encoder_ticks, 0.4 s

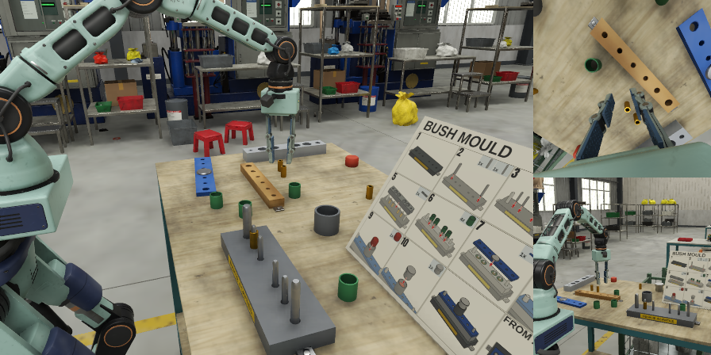R joints -12 48 -7 68 6 64 -55, 643 87 88, 0 -1 -100, -87 50 -1, 37. Torso joints 352. Base. Camera 289 -852 431, 29 88 -38, 95 -32 -1
1907,2596,1963,2827,2114,2772,1421,37,352,0,0,2048

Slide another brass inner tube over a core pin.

1879,2670,1971,2702,2115,2817,1465,37,352,0,0,2048
